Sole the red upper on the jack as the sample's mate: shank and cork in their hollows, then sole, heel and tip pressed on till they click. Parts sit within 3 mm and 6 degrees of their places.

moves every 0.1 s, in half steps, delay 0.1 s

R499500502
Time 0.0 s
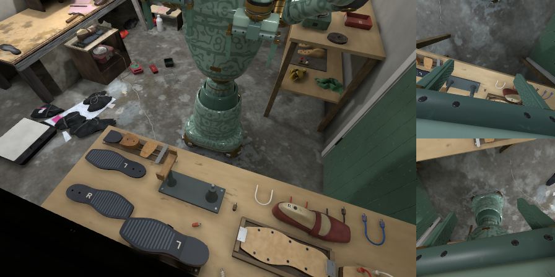C555 R474579400500600500404500527110e434540458 L531591385499600501596501474110e598552409

hold
L499498502 B502500500
B503501500
R500498500 B505501500
L502500501 B506501500
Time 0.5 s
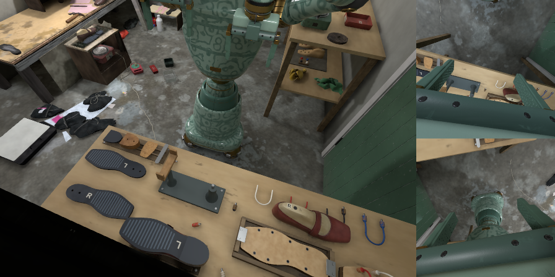C555 R474579399500600500404500527110e434540457 L531591385499600501596501474110e598552408

B508502500
B509502499
B511502499
B513503499
B514503500
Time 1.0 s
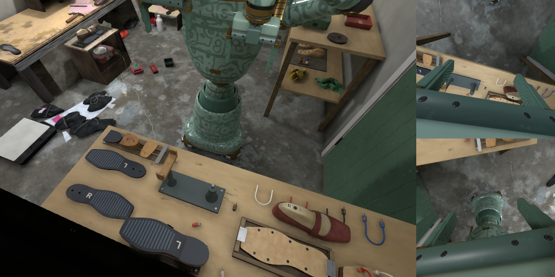C555 R473579394500600500404500527110e433540453 L530591380499600501596501474110e598552404

B515503500
B516503499
B518504499
R500500500 B519504499
B520504499
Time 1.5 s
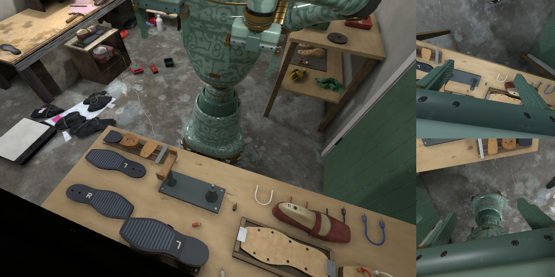C555 R472579386500600500404500528110e432540445 L529591371499600501596501473110e597552395

B520504499
B522505499
B523505499
B523505499
B524505499
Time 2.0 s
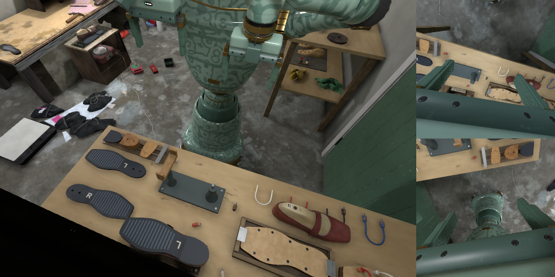C555 R471579374500600500404500528110e431540434 L527591359499600501596501473110e595552383

B524505499
B525505499
B525505499
B526505499
B526505499
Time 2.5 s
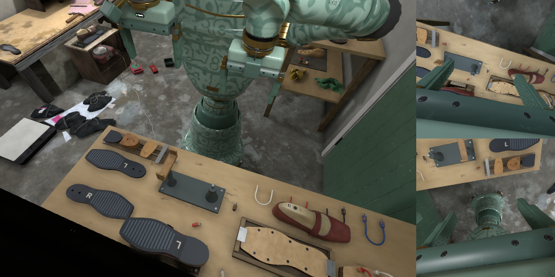C555 R469579361500600500404500528110e429540421 L525591346499600501596501473110e593552370

B526505499
B525506499
B525506499
B525505499
B525505499
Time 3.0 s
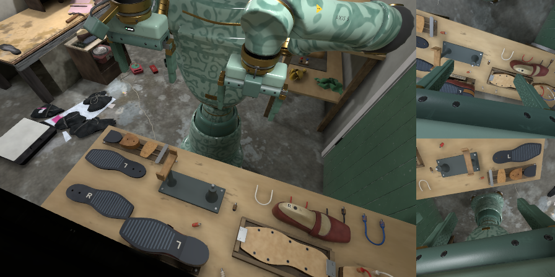C555 R467579347500600500404500529110e427540407 L523591332499600501596501472110e591552356

B525505499
B524505499
B523505499
B522505499
B521504499
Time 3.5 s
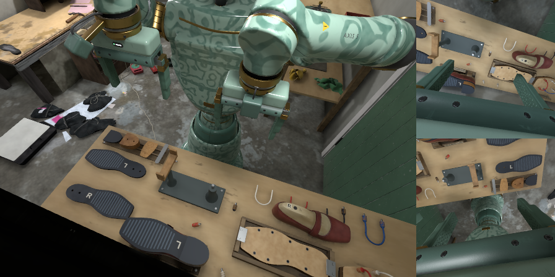C555 R465579334500600500404500529110e426540394 L521591319499600501596501472110e589552342

B521504499
B520504499
B519504499
B518504499
B516504499
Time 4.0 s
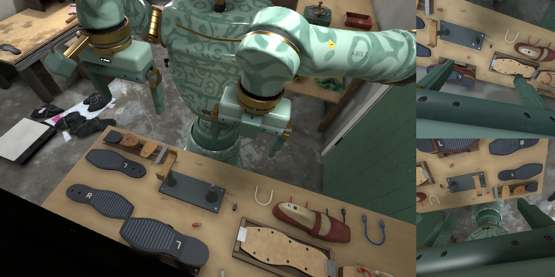C555 R463579324500600500404500529110e424540384 L519591308499600501596501472110e587552331

B515503499
B514502500
B512502500
B510502500
B510502499
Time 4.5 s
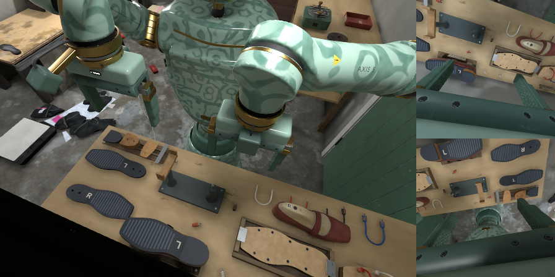C555 R461579316500600500404500530110e423540376 L518591300499600501596501471110e586552323

B508502499
B506502500
B504501500
B503501500
hold
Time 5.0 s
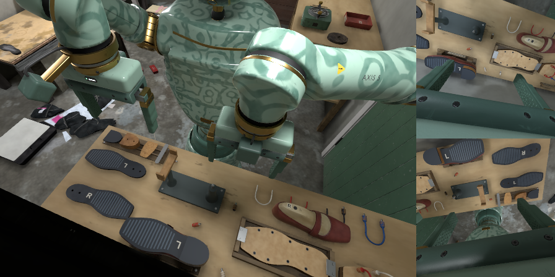C555 R461579313500600500405500530110e422540372 L518591297499600501596501471110e586552319

hold
hold
hold
hold
hold
R501492502e501494502 L501492502e500486506
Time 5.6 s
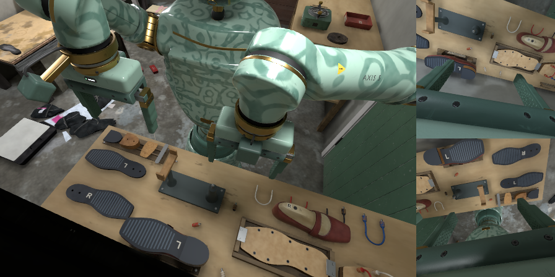C555 R461579313500600500405500530110e422540372 L518591297499600501596501471110e586552319

R501476504e505478505 L501476504e500464516
R502458507e509462511 L500458506e500444523
R502446507e515452513 L500446506e497436524
R501442502e520450512 L501442502e495436524
R501448498e518454509 L500446500e495442519
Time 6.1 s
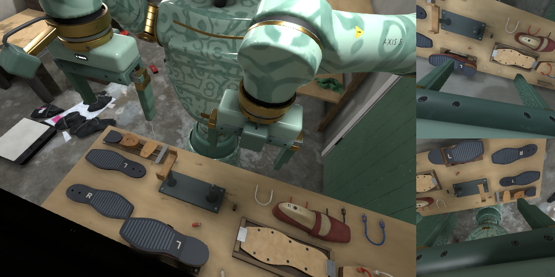C555 R461569314500600500405500530110e425532374 L518582298499600500596501471110e585541323

R501456498e514456508 L501456498e496450515
R498458499498502499500e505462505 L501460498e497454512
R499460502e496466505 L500466500e497458510
R499474504e495478503 L498482499e496472505
L499496498
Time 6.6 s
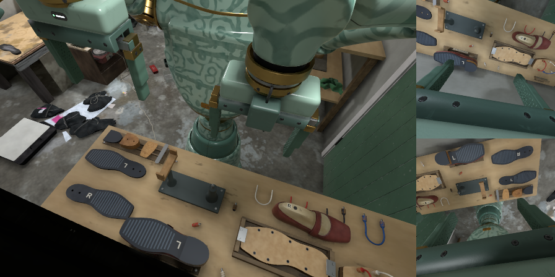C555 R461557313500600499405500531110e427521376 L518571297499600501596501471110e584528327

hold
hold
R501496502
hold
L501500502
